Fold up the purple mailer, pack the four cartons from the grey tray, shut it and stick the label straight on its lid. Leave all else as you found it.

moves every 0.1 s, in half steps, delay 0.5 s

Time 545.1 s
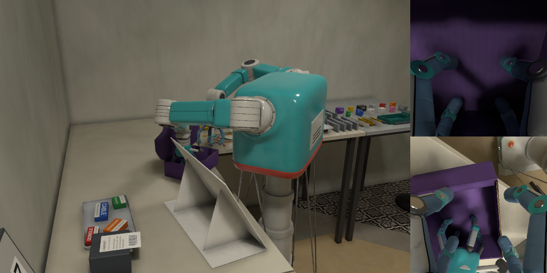C519 R504647650487598484512485402079t500454623i546500623m500546623r453500623e558574712 L476673629499600500528500404066t500540623i540500623m500460623r460500623e468587565

Le518468526
L507524496e522474529
Le526476531
Le527480530
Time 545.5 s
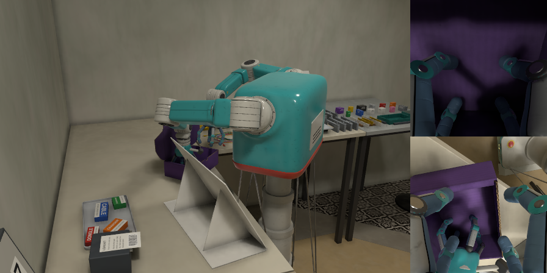C519 R504647650487598484511485402079t500454623i546500623m500546623r453500623e558574712 L476673629499600500528501404066t500540623i540500623m500460623r460500623e469584566

Le528488532
Le524494525
hold
Lr511500499
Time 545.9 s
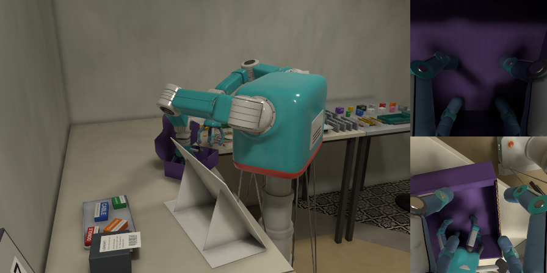C519 R504647650487598484511485402079t500454623i546500623m500546623r453500623e558574712 L476673629499600500528500404066t500540623i540500623m500460623r460500623e473574572

hold
hold
Rt500505500i495500500m500495500r505500500 L507496496t500507499i502500501m500494500r502500500
L506466494500506500500t500509500i504500502m500493500r496500501
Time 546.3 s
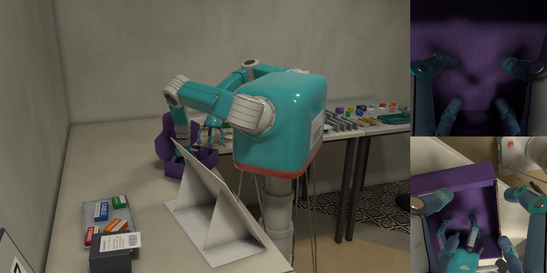C519 R504647650487598484511485402079t500454623i546500623m500546623r453500623e558574712 L476673629499600500528500404066t500540623i540500623m500460623r460500623e478570576

Rt500505500i495500500m500495500r505500500 L507442496501532502500t500507500i507500501m500494500r490500501
Rt500503500i495500500m500495500r505500500 L514436492503558501500t500502500i506500499m500497500r489500500
Rt500512498i483500497m500483497r518500497 L515438486501570502500t500499500m500499500r491500500e489454478
R493500497503504498500t500504499i494500499m500494499r506500499 L512440486501574502500e491456477
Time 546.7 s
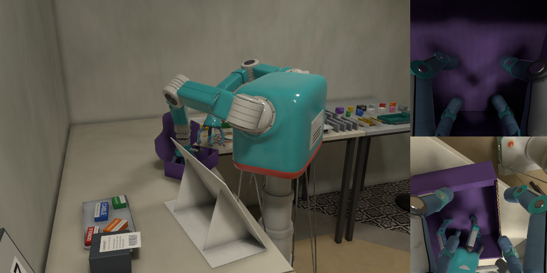C519 R504647650487598484511485402079t500454623i546500623m500546623r454500623e558574712 L476673628500600500528500404067t500540623i539500623m500460623r468500622e478570577

R463504485512526486500t500498500i502500500m500503500r498500500 L509446480503574501500e484464470
R434512472521550476500r492500501 L505452469504572500500e477466458
R433530473520564479500i506500501m500506501 L492466451512572500500e466470439
R452550482512566486500 L484476438516572500500e457476421
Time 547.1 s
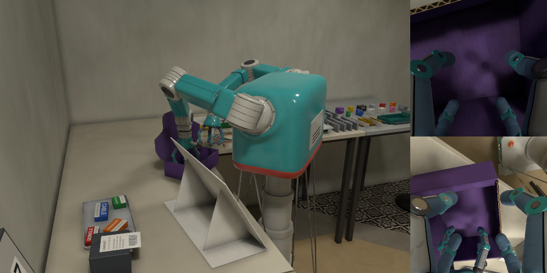C519 R504647650487598484511485402062t500462623i537500623m500537623r463500623e558574712 L478661626500600500491500400080t500547623i545500624m500454623r457500623e475559572

R474578495506552494500 L482482431518570499500e454488407
R484594500502534499500 L478484427520568498500e454500395
R484576505 L461492423526560496500e452516373
R485548509501504502500 L442496423533548492500e455540350
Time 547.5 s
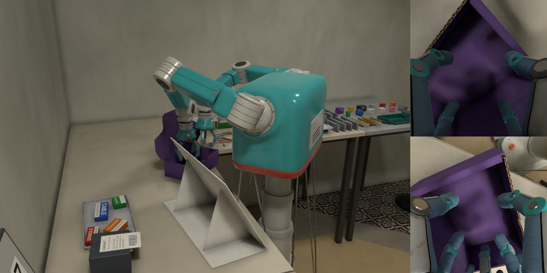C519 R493650646498600498478497403065t500460623i538500623m500539623r461500623e541576700 L478651620501600505439505421080t500547623i546500623m500454623r454500623e470551562

R491534505 L425502424537528485500e467566338
R498528501 L418508432538508482500
R502520499 L443506459525500487500
L478504487
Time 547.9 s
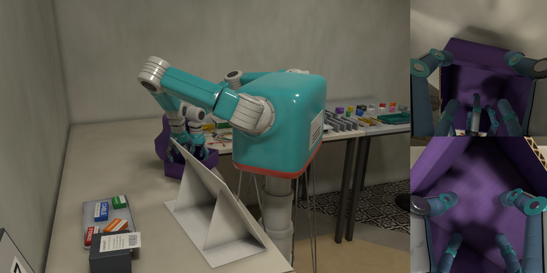C519 R488668646501600500452500413066t500460623i540500623m500540623r461500623e536587693 L473648604509598519409516462080t500547623i546500623m500454623r454500623e460550538

Rr499500501
Rm500501501 L499498503
Rt500501501i500500502 L491498501502500499500
Rm500502502 L461502509513500495500
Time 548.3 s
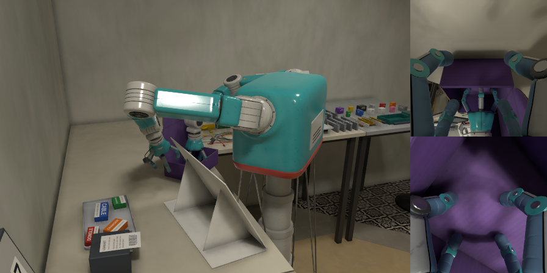C519 R486672646500600500451500413065t500460623i540500622m500539622r461500622e536590692 L459649591522588541408533479080t500547623i546500623m500454623r454500623e455564508

L437506523522498489500
R503520501r498500501 L460506547517498490500e493544523
L504502565e493514551
L535498540502498499500
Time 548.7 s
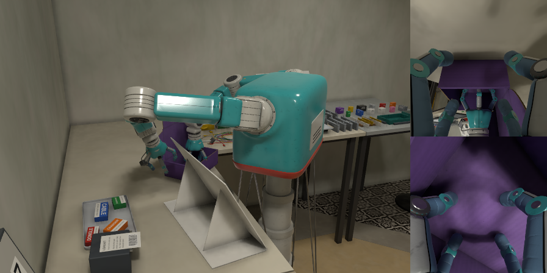C519 R486672646499600500451500413065t500460623i540500622m500539622r461500622e536590692 L458649591523588542408534480080t500547623i546500623m500454623r454500623e455565508

Rt500501500m500503501r498500501 L546498496500496500500
L550498482498498501500
Rr497500501 L550498494497498502500
L549498508
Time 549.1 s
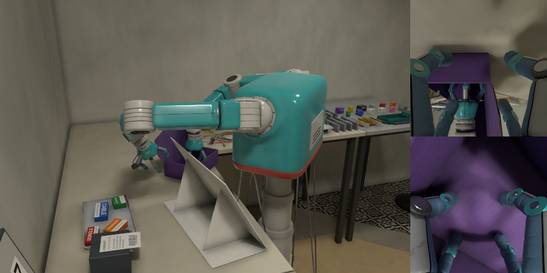C519 R486672646500600500451500413065t500460624i540500623m500539623r461500623e536590692 L451650601528581551410541483080t500547623i546500623m500454623r454500623e454574512

Rm500504501 L550498517498498501500e501466532
L548498530494492501500r502500500
Rt500501499i500500502 L543496542490486503500
L535494547489480504500
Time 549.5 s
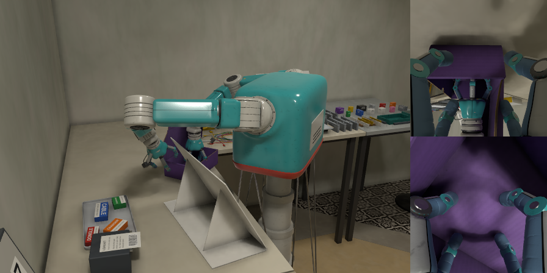C519 R486672646499600500451500413065t500460624i540500623m500539623r461500623e536590692 L461650600526582551411540480080t500547623i546500623m500454623r452500623e454569511

Rr496500501 L526494547484474505500
Rt500499500m500505501 L517494548484474505500r499500500e546434612
L505494548486472504500r498500500e536468581
L492500549493466500500e523494558
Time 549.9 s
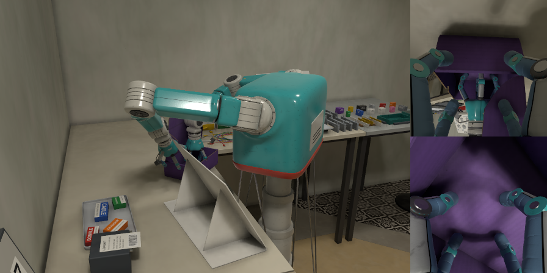C519 R486672646499600500451500413065t500461623i540500623m500539623r461500623e536590692 L471650605521584550412538473079t500546623i546500623m500454623r455500623e455559523

L482506552500464500500r497500500e508518537
Rr495500501 L477508544500468500500e500528523
Rm500505501 L474508531500474500500r496500499e500524519
L481504518500486500500
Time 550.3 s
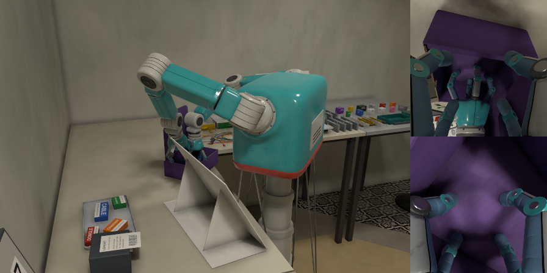C519 R486672646500600500451500413065t500461623i540500623m500539623r461500623e536590692 L475649614510589544417532454079t500546623i546500623m500454623r456500623e462546542

Ri500500501
Lr496500500
Rm500506501 Lr495500500
hold
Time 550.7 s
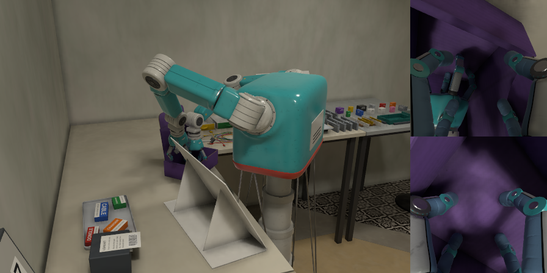C519 R486672646500600500451500413065t500460623i540500623m500539623r461500623e536590692 L470651624498590544432531433079t500546623i546500623m500454623r455500623e465549552

Rr494500501
Rm500506500 Lr495500501
Lr494500501
Ri501500501
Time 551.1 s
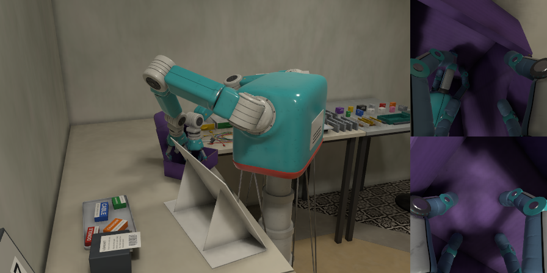C519 R486672646500600500451500413065t500460623i540500623m500539623r461500623e536590692 L469651625497590544433531432079t500546623i546500623m500454623r455500623e465549553

L501500497499502498500
Rr494500501 L516492476497518499500e490498476
Rm500503501 L534486456491534501500e486492462
L550488454482532501500e498484480
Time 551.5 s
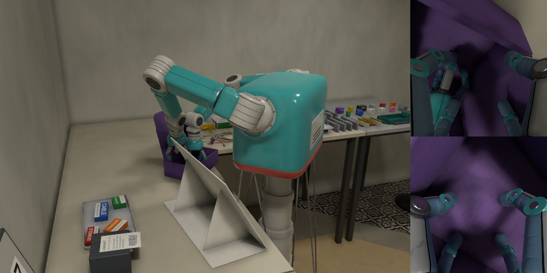C519 R486672646500600500451500413067t500460623i540500623m500541623r461500623e536590692 L469651625497590544433531432079t500546623i546500623m500454623r454500623e465549553

Rm500502501 L557494464476526503500r498500499e511482510
L554498470472530503500r500500499e514486520
L542498473474532504500r501500499e510494517
Ri501500502m500501501r493500502 L524498481485520502500r503500500
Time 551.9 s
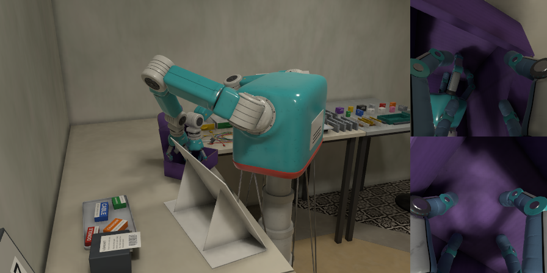C519 R486672646500600500451500413068t500460623i540500623m500542623r461500623e536590692 L472650621500590543427530438079t500546623i546500623m500454623r452500624e464549551

L506498494494508501500r503500500
hold
Rm500500501
L498498501
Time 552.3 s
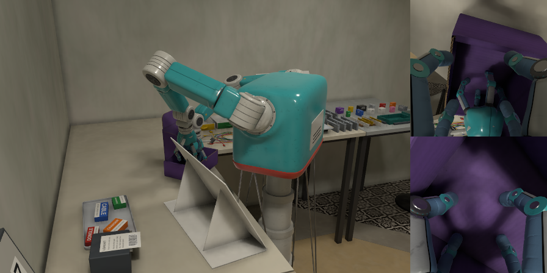C519 R486672646500600500451499413068t500460623i540500623m500542623r461500623e536590692 L485649612506597523413516454079t500546623i546500623m500454623r451500623e466545551

hold
Rt500499500i503500501r491500501 Lt500501500i501500500m500499500r499500500
R506502499t500493500i509500501m500507500r485500500 L508490482489510504500t500503500i503500500m500497500r498500500
R511474496i511500501m500508500r483500500 L521474453470526513500
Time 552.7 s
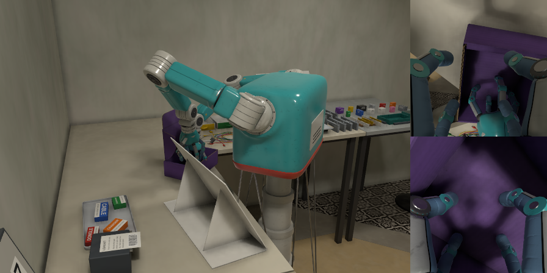C519 R486672646500600500451500413068t500460623i540500623m500542623r461500623e536590692 L486649611506598520411514457079t500546623i546500623m500454623r453500623e466545551

R518436491500498500500i511500501r485500500 L501468434469526514500m500498500
R525404487i502500499m500501499r500500499e507436519 L460474426482516509500e491476454
R537400485500490500500i498500499m500499500r507500500 L422486435e476494433
R551410488502476499500m500498500 L397494459498502501500e472510433
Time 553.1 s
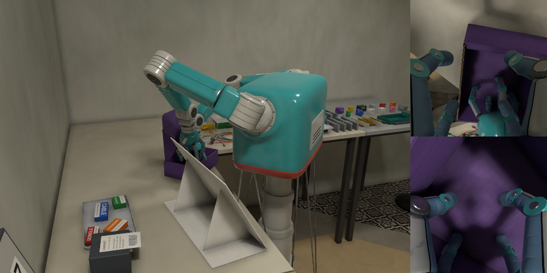C519 R486672646500600500451500413068t500460623i539500623m500542623r460500623e536590692 L486648610506598518411514457080t500547623i546500623m500453623r453500623e466545551

R565434503497464502500r505500500 L388498476498498501500e472526445
R572460523491454508500 L388500480500490500500e475532454
R560482539482452517500i499500500 L389502473500484500500e480530458
R542500552475456524500 L391504465500480500500e483530464
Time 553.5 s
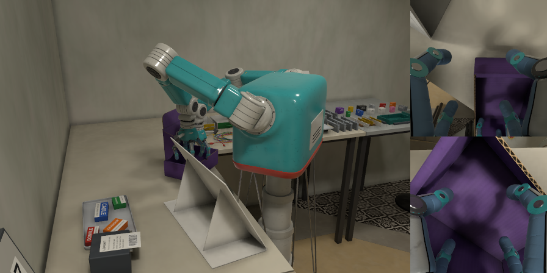C519 R491657644499600500453500412080t500454623i549500624m500548623r447500623e537582695 L481643596500600501404500470084t500549623i549500623m500451623r452500623e467539547

R531510560470460527500 L400506453500476500500e485526460
R526514564468462528500 L408506436501474502500e489520453
R523512563468462528500 L422504423499472503500
R522512561471464529500 L435504415499472503500
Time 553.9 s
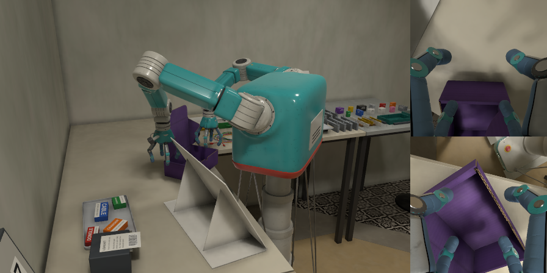C519 R505645648493599492485491401079t500453623i547500623m500547623r453500623e552571708 L453643589500600500407501464085t500549623i549500623m500451623r452500623e460545532

R516510551479472524500e575526513 L440504410500472500500e497506467
R508504525491486512500 L439504406500470500500e502508445
L437502405501470502500e499524436
L436506401500470500500e501530439
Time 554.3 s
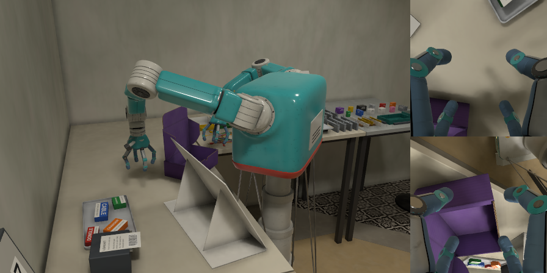C519 R511648662479591465519469407079t500453623i546500623m500546623r453500623e579575720 L432645576500600500415500447085t500549623i549500623m500451623r452500623e458550521

L437504402500470500500e502532448
L437502405500468500500e505528457
L449502421500474500500e502522476
L476502460
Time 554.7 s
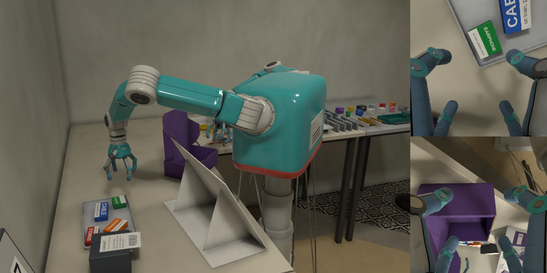C519 R513649668475585453534463414079t500453623i546500623m500546623r453500623e589578721 L419646555500600500429500429085t500549623i549500623m500451623r452500623e458553509

hold
hold
hold
hold
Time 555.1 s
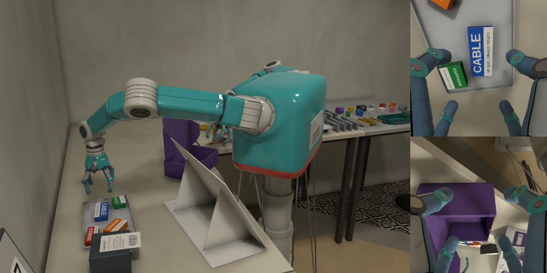C519 R513649668475585454534463414079t500453623i546500623m500546623r453500623e589578721 L405648535501600500447501415085t500549623i549500623m500451623r452500623e458559500

L502496499
R503496498 L504496500
L503496498
hold
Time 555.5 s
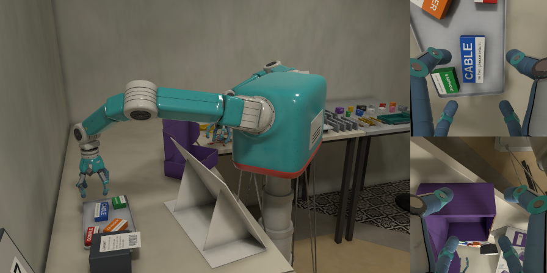C519 R513649668475585454534463414079t500453623i546500623m500546623r453500623e589578721 L405648534500600500447500415085t500549623i549500623m500451623r452500623e458559500

hold
hold
L512536505t500497500i496500500m500504500r504500500
L520574507t500492500i489500500m500511500r511500500
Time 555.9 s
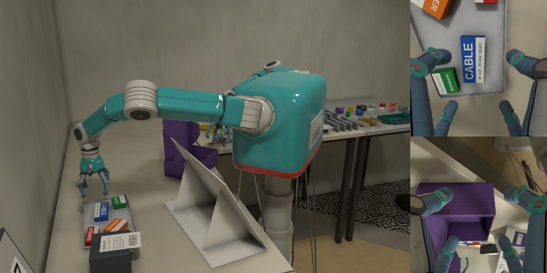C519 R513649668475585454534463414079t500453623i546500623m500546623r453500623e589578721 L405648534500600500447500415085t500549623i549500623m500451623r452500623e458559499

L515588505t500496500i495500500m500505500r505500500
L507584503501502502500t500501500i502500500m500498500r498500500e491546520
L504562500i505500500m500495500
L503536501
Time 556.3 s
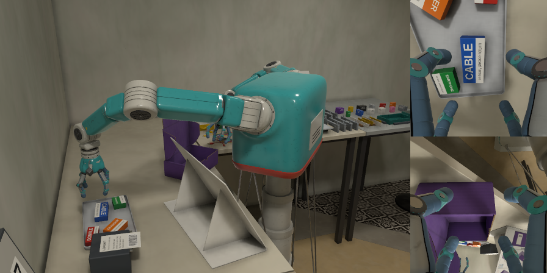C519 R513649668475585454534463414079t500453623i546500623m500546623r453500623e589578721 L406651534500600500447500415084t500549623i548500623m500452623r452500623e458560500

L502516499
hold
hold
hold
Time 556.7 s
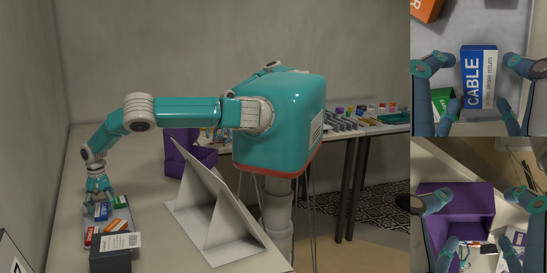C519 R513649668475585454534463414079t500453623i546500623m500546623r453500623e589578721 L408669535500600500447500415078t500546623i545500623m500455623r455500623e456570503

hold
hold
hold
hold
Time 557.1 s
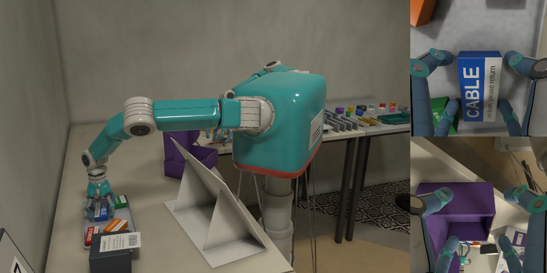C519 R513649668475585454534463414079t500453623i546500623m500546623r453500623e589578721 L408671535500600501446500416080t500547623i547500623m500453623r453500623e455572504

Lt500495500i495500500m500505500r505500500
hold
Lt500495500i495500500m500505500r505500500
Lt500495500i495500500m500505500r505500500
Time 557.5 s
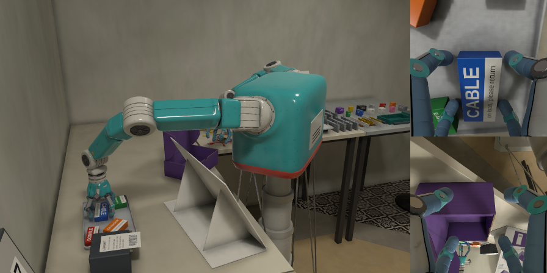C519 R513649668475585454534463414079t500453623i546500623m500546623r453500623e589578721 L408671535500600501446500416080t500547623i547500623m500453623r453500623e455572504

Lt500495500i495500500m500505500r505500500
Lt500495500i495500500m500505500r505500500
Lt500501500i499500500m500501500r500500501
Lt500495499i492500499m500508499r507500499
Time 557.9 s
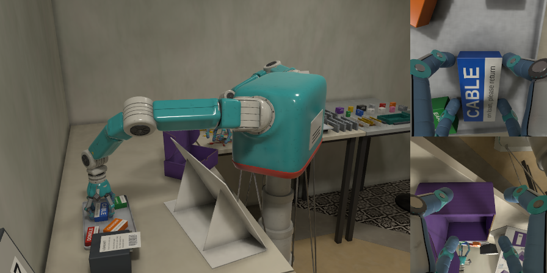C519 R513649668475585454534463414079t500453623i546500623m500546623r453500623e589578721 L408671535500600501446500416072t500542623i543500623m500457623r457500623e455572504

Lt500489497i484500496m500516496r516500496
Lt500484496i478500494m500521494r522500494
hold
Li481500495
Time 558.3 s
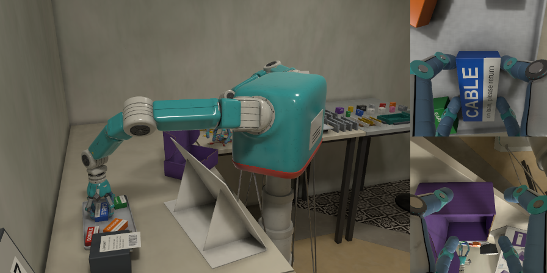C519 R513649668475585454534463414079t500453623i546500623m500546623r453500623e589578721 L408671535500600501447500416066t500539623i540500623m500460623r460500623e455572504

Lt500487497
hold
Lm500519495
L502484499
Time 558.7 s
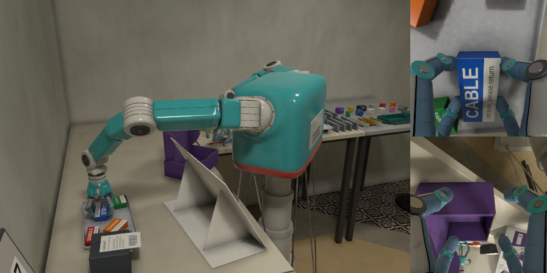C519 R513649668475585454534463414079t500453623i546500623m500546623r453500623e589578721 L408671535500600501446500416061t500537623i537500623m500463622r463500623e455572504

L502464499
L500434500
L503402501e512438481
L512396516500492500500
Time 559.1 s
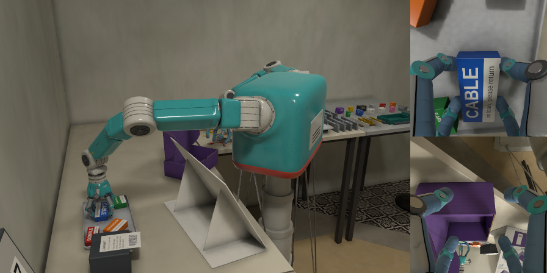C519 R513649668475585454534463414079t500453623i546500623m500546623r453500623e589578721 L408671535500600500446500416061t500537623i537500623m500463622r463500623e455572504

L531416544499480498500
L546446570499470498500
L558474589499464498500
L564490599500458500500
